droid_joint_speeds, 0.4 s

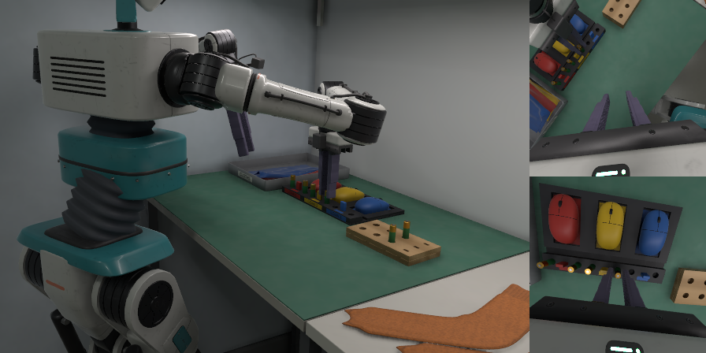R joints 66 56 -68 101 77 -94 67, 462 -303 50, 0 -1 -100, -43 -90 1, 23. L joints 83 -9 -74 104 77 -97 39, 286 -164 177, 8 -25 -97, -94 -34 1, 39. Torso joints 340. Base. Camera -759 -920 474, 80 53 -27, 56 -83 2

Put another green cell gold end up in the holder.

[0.03, 0.00, 0.02, 0.01, 0.03, -0.05, 0.01, 0.78, 0.00, 0.00, 0.00, 0.00, 0.00, 0.00, 0.00, 0.69, 0.000, 0.000, 0.000, 0.000]
